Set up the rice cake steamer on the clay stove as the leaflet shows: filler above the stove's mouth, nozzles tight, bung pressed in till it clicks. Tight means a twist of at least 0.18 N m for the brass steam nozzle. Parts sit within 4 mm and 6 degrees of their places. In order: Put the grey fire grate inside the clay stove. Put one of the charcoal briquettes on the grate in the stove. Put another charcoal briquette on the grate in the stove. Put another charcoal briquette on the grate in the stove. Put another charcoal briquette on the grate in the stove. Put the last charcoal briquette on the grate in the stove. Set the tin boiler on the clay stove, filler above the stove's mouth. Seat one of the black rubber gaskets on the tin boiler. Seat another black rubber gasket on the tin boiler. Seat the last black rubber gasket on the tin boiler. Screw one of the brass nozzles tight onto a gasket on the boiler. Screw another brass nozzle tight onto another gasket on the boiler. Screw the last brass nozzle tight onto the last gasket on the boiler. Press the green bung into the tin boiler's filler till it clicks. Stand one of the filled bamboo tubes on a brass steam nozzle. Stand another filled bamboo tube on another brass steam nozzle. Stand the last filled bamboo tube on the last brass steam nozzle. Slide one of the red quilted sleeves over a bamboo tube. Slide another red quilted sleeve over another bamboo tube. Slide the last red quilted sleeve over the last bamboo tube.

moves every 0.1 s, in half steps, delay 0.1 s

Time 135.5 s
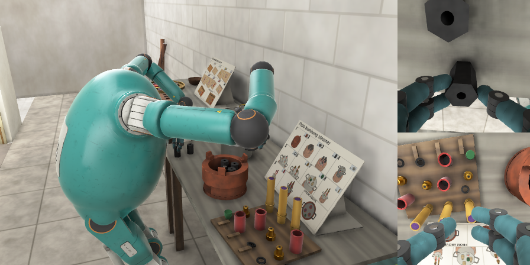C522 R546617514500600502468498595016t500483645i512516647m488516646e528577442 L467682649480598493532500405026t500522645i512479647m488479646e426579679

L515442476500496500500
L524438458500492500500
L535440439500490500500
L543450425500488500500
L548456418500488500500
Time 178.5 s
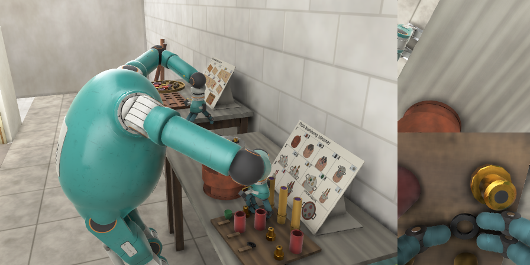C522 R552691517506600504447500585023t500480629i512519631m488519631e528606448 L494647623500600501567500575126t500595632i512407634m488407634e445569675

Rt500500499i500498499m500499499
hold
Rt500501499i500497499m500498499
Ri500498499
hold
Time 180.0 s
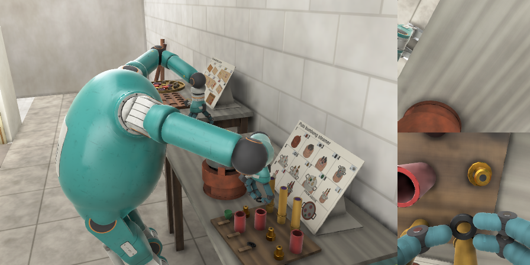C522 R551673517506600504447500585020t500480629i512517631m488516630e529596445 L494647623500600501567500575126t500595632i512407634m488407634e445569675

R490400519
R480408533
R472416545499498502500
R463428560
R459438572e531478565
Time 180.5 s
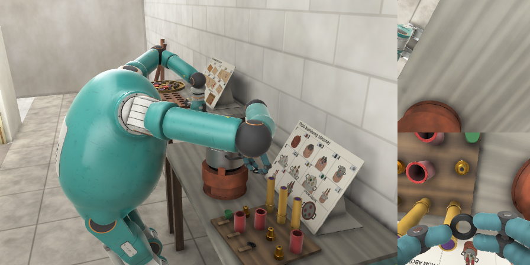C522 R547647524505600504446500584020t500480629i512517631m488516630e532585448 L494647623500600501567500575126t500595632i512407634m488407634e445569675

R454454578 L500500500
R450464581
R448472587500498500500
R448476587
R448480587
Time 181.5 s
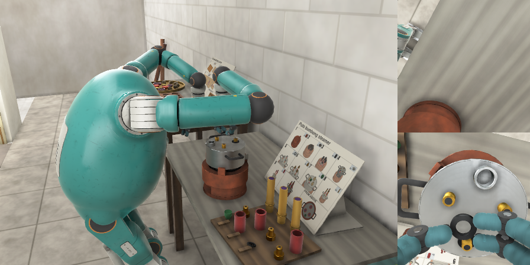C522 R520630569505600503445500583020t500480629i512517631m488516630e541580496 L494647623500600501567499575126t500595632i512407634m488407634e445569675

R476530540
R490532519
R496524505
hold
hold
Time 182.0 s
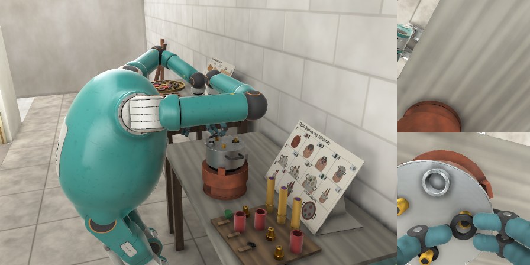C522 R514636578505600503444501583020t500480629i512517631m488516630e539583507 L494647623500600501567500575126t500595632i512407634m488407634e445569675

hold
R501504503
R502510505497500501500
R502512505
R501508503
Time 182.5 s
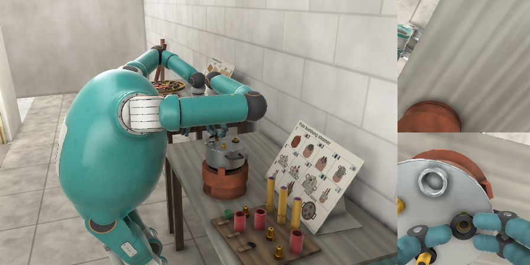C522 R514637579504600502444501583020t500480629i512517631m488516630e539584508 L494647623500600501567499575126t500595632i512407634m488407634e445569675

R500508500
R500512500
R500514500
R500512500
R500512500
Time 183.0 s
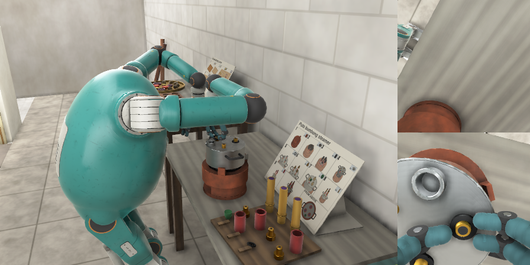C522 R514640579504600502444501583020t500480629i512517631m488516630e539585508 L494647623500600501567500575126t500595632i512407634m488407634e445569675

R500510500
R500506500498500499500
hold
hold
Ri500499500
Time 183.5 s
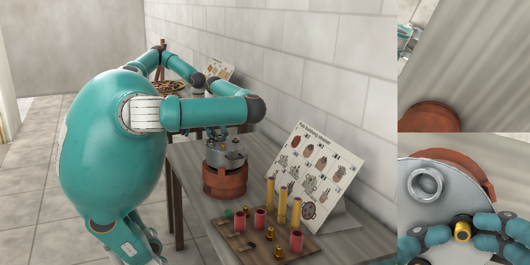C522 R514642579505600501444502583020t500480629i512517631m488516630e539586508 L494647623500600501567500575126t500595632i512407634m488407634e445569675

Rt500501500i500499500m500499500
Rt500499500i500501500m500501500
Rt500498500i500502500m500502500
Rt500497500i500503500m500503500
Rt500498500i500503500m500504500
hold
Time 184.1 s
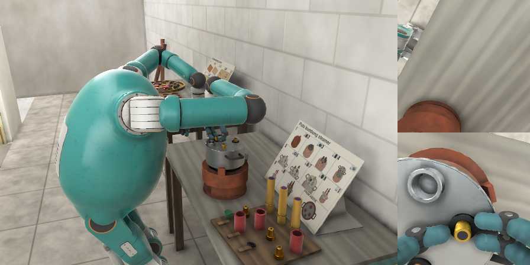C522 R514642579505600501444502583024t500478630i512519631m488518631e539586508 L494647623500600501567500575126t500595632i512407634m488407634e445569675

hold
R500496500i500502500m500502500
R500478500
R501458498
R504438486499496502500
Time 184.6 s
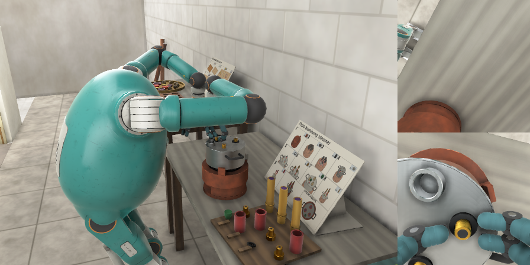C522 R514640579505600501444502583028t500477630i512522631m488522631e539585508 L494647623500600501567500575126t500595632i512407634m488407634e445569675

R508432471498494504500
R515450444499492506500
R520478417499488508500
R524508404497486507500
R523528405495486507500e505514402
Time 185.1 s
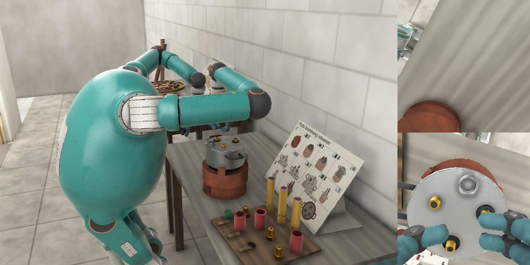C522 R517627567501600501439500579029t500477630i512522631m488522631e541580497 L494647623500600501567500575126t500595632i512407634m488407634e445569675

R522538407494486508500
R521540409496486509500
R522542407496486509500
R522540407495486507500
R521540409495486507500
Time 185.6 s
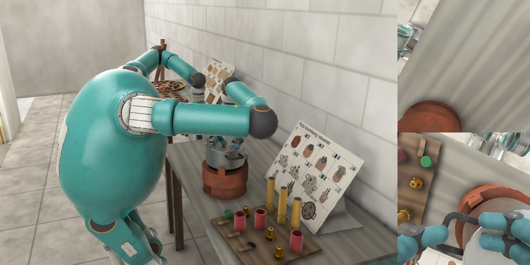C522 R523637542493600497429497570029t500477630i512522631m488522631e540585470 L494647623500600501567500575126t500595632i512407634m488407634e445569675

R523540410494486508500
R524540408494486508500
R522540407495488507500
R521540409495488507500e462490432
R521540409492486508500
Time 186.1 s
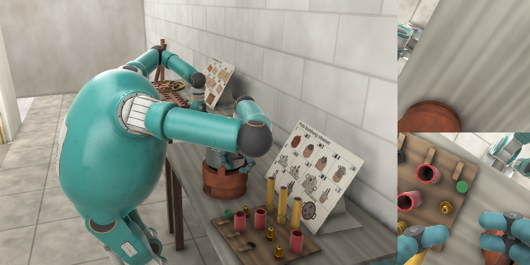C522 R529647517487599492421494561029t500477630i512522631m488522631e531587447 L494647623500600501567500575126t500595632i512407634m488407634e445569675

R521540409492486508500
R521540409495486507500
R522544412495486507500
R522550414493486506500
R518560421493486506500
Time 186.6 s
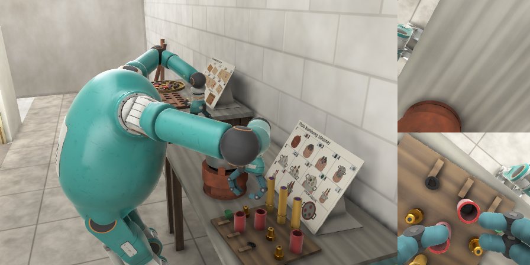C522 R535659492482597485414491551029t500477630i512522631m488522631e521584432 L494647623500600501567499575126t500595632i512407634m488407634e445569675

R516568433493486506500
R512572451494488504500
R507570468496490505500
R505558483497492503500
R503544493497494501500
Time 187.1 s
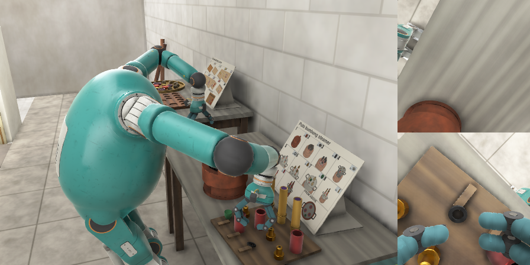C522 R539677476478595478409489541029t500477630i512522631m488522631e518590429 L494647623500600501567500575126t500595632i512407634m488407634e445569675

R501524498
R500508500500498500500
hold
hold
R500518500498500499500e506504507
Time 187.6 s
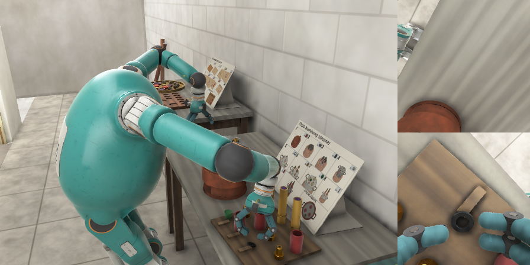C522 R539683475478595476408488538029t500477630i512522631m488522631e519594430 L494647623500600501567499575126t500595632i512407634m488407634e445569675

R500534500
R500536500
R498530499500502500500
R498518499
hold
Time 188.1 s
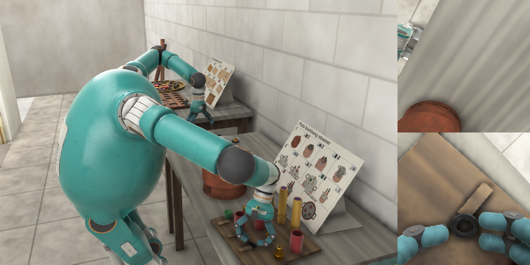C522 R539690475478594475408489538029t500477630i512522631m488522631e520597432 L494647623500600501567500575126t500595632i512407634m488407634e445569675

hold
Rt500505500i500495500m500496500
R500500500t500506500m500495500
Ri500495500m500495500
Rt500503500i500496500m500495500
Rt500499499i500498499m500499499
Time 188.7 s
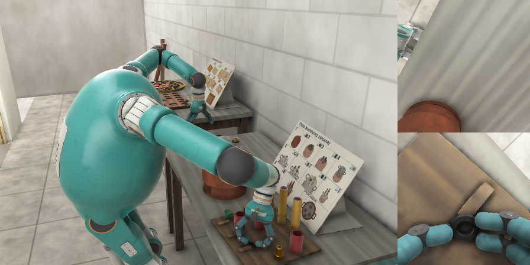C522 R539690475478594475408489539021t500481630i512519631m488519631e520597432 L494647623500600501567500575126t500595632i512407634m488407634e445569675

hold
Rt500501499i500498499m500498499
Rt500502499
hold
Ri500498499
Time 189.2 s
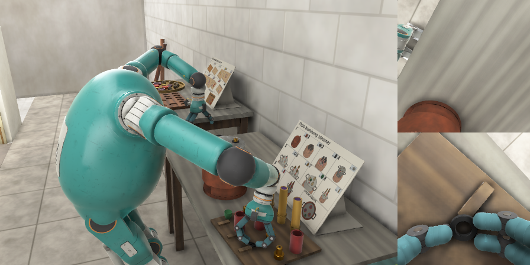C522 R539690475478594475408489539020t500480630i512517631m488517631e520597432 L494647623500600501567500575126t500595632i512407634m488407634e445569675

hold
R500496500
R499480502
R500458504501498498500
R498438510503492499500
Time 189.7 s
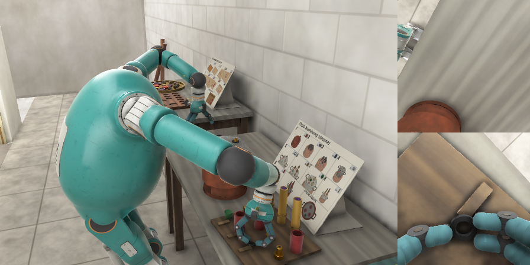C522 R539689475478594475408489539020t500480629i512517631m488517631e520596432 L494647623500600501567500575126t500595632i512407634m488407634e445569675

R495424522503486497500
R490420539506482496500
R488422558506478496500
R485430570506476496500
R482440579508476497500
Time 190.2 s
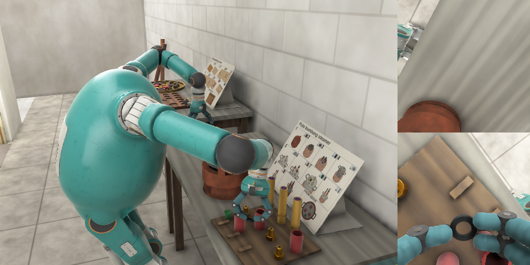C522 R537669483485596477404491525020t500480629i512517631m488517631e520588431 L494647623500600501567499575126t500595632i512407634m488407634e445569675

R481448585510476498500
R480452587508476497500e538496549
R480454587508474497500e539498556
R482454588510474498500
R480456587510476498500
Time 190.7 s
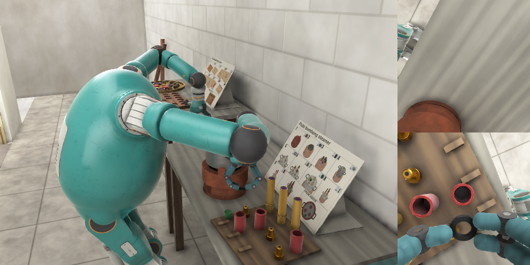C522 R532655506493598482400494501020t500480629i512517631m488517631e529587443 L494647623500600501567499575126t500595632i512407634m488407634e445569675

R480454587510476498500
R481454590509476499500
R481454590509476499500
R482454588511476500500
R480454587511476500500
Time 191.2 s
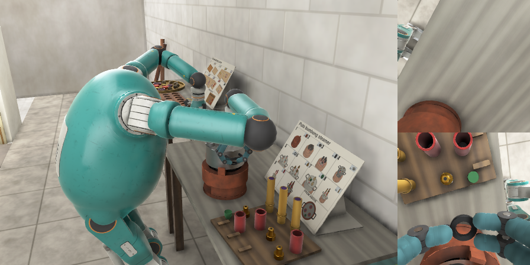C522 R527642530499599489402496478020t500480629i512517631m488517631e538587462 L494647623500600501567499575126t500595632i512407634m488407634e445569675

R482456588511476500500
R480460587509476499500
R483476582508478501500
R485496570508480501500
R490518544506486501500e499508532
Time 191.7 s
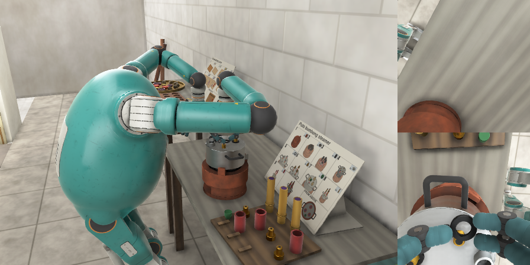C522 R522632554500600497410498457020t500480629i512517631m488517631e542584484 L494647623500600501567499575126t500595632i512407634m488407634e445569675

R495528522504490500500
R499520508504494502500
hold
hold
hold
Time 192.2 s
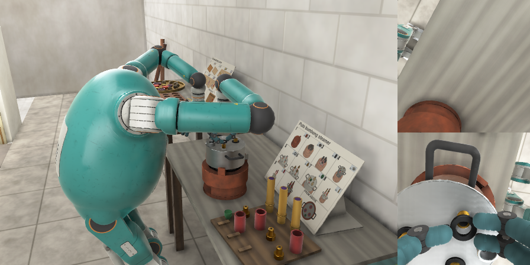C522 R520636560499600501414499449020t500480629i512517631m488517631e542587488 L494647623500600501567500575126t500595632i512407634m488407634e445569675

R501506498502500501500
R503510499503500503500
R503510499
R500508500
R499510502
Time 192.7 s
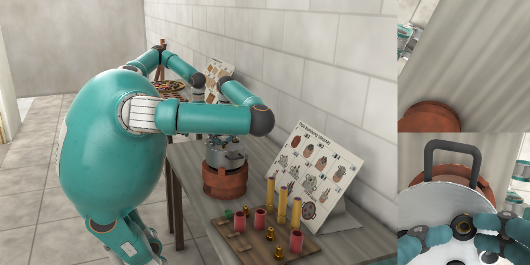C522 R521638560497600502414499449020t500480629i512517631m488517631e542588487 L494647623500600501567500575126t500595632i512407634m488407634e445569675

R499512502
R500514500
R500514500
R500512500
R500508500
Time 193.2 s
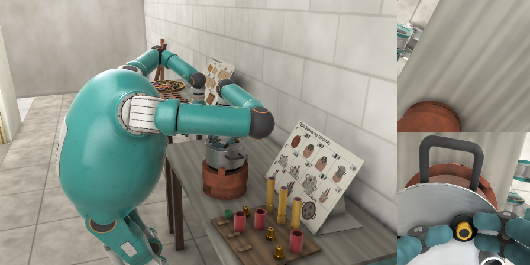C522 R520641560497600502414499449020t500480629i512517630m488517631e541590487 L494647623500600501567500575126t500595632i512407634m488407634e445569675

R500504500
R500502500
hold
hold
Rt500501500i500499500
Rm500499500
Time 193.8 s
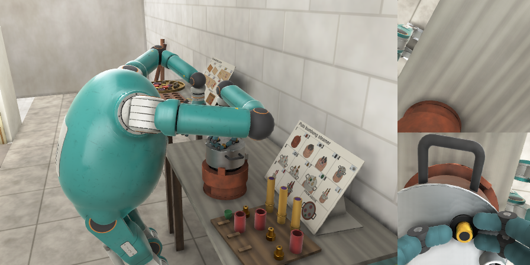C522 R520642560497600502414499449020t500480629i512517631m488517631e541591487 L494647623500600501567500575126t500595632i512407634m488407634e445569675

Rt500499500i500501500m500501500
Rt500498500i500502500m500502500
Rt500497500i500504500m500504500
hold
Rt500499500
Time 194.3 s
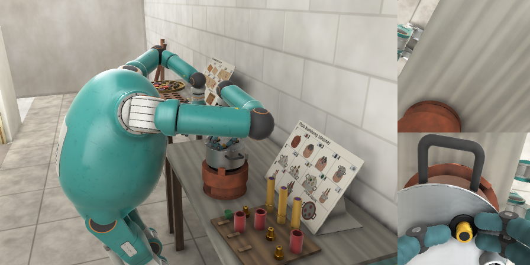C522 R520642560497600502414499449024t500478630i512519631m488519631e541591487 L494647623500600501567500575126t500595632i512407634m488407634e445569675

hold
R500496500
R500478500
R500460500
R500454500
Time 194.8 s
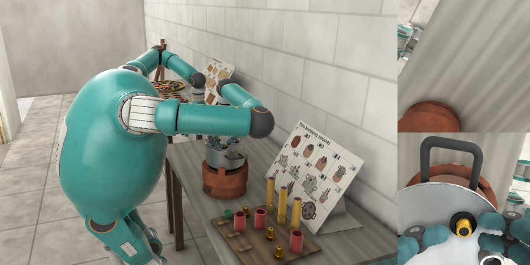C522 R520639560497600502414499449027t500477630i512521631m488521631e541590487 L494647623500600501567500575126t500595632i512407634m488407634e445569675

R500460500
R500476500
R500492500
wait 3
Rt500494506i500506506m500506506
Rt500478516i500522515m500522515
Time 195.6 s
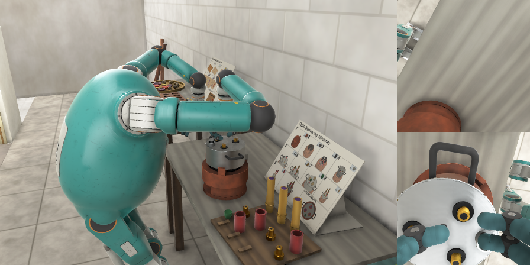C522 R520632560497600502414499449027t500477630i512521631m488521631e542585487 L494647623500600501567500575126t500595632i512407634m488407634e445569675

Rt500464517i500541516m500541516
Rt500460510i500545509m500545509
Rt500470501m500531501
Rt500482498i500515498m500515498
hold
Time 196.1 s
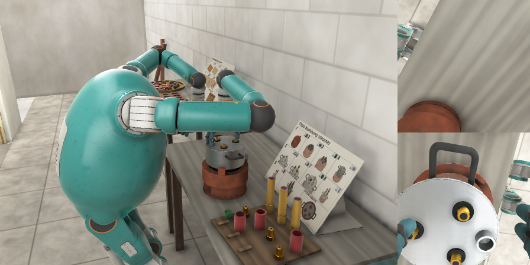C522 R520632560497600502414499449119t500433648i512569648m488569648e542585487 L494647623500600501567500575126t500595632i512407634m488407634e445569675

hold
R505486489t500504500i500496500m500496500
R511476474498498499500t500512500i500488500m500488500
R522486453498496499500
R531504433500494500500t500509499i500490499m500490499
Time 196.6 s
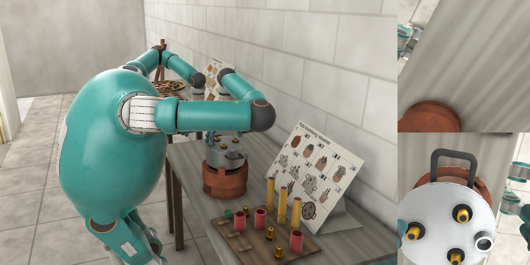C522 R521629558497600502414499449121t500431646i512568647m488568647e542584485 L494647623500600501567500575126t500595632i512407634m488407634e445569675

R534520419500490500500t500507499i500490499m500490499
R537526414498488499500t500506500i500489500m500489500
R537532414498488499500t500506500i500488500m500488500
R533538416498490499500t500506500i500487500m500488500
R531548422498490499500t500507500i500488500m500488500e469504419
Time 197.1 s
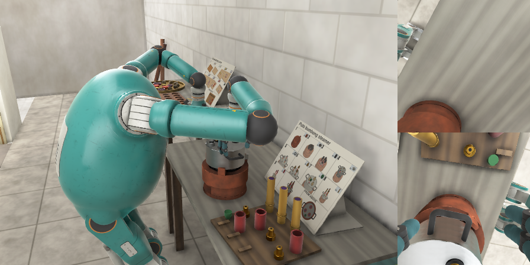C522 R531634537498600501419499441091t500443646i512551647m488551647e538586462 L494647623500600501567500575126t500595632i512407634m488407634e445569675

R530560430498488499500t500508500i500488500m500488500
R524574443499488497500t500509500i500488500m500488500
R519584456499490497500t500509500i500488500m500488500
R513592469499490497500t500509500i500489500m500488500
R509594480500488500500t500509500i500495500m500495500
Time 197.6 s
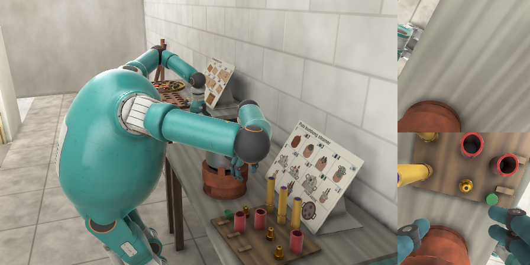C522 R538652520499600500425499434061t500455646i512533647m488533647e530590445 L494647623500600501567500575126t500595632i512407634m488407634e445569675

R502586490500490500500t500511500i500496500m500495500
R501574498501492498500t500512500
R500560500501494498500t500501500
R500544500501494498500t500502499i500497499m500497499
R500522500t500502499i500499500m500499500
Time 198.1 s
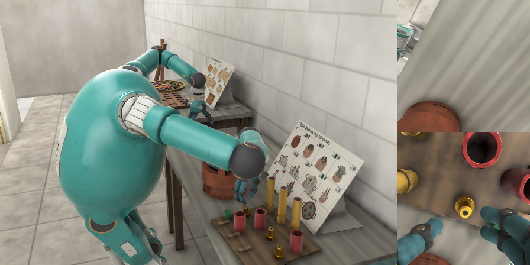C522 R539673517499600500431499427040t500469646i512526647m488525647e528600444 L494647623500600501567500575126t500595632i512407634m488407634e445569675

R500506500t500506499i500498500m500498500
Ri500499500m500499500
Rt500502500i500501500m500501500
R500502500t500501500i500499500m500500499
R498514499t500501500i500501500m500502500
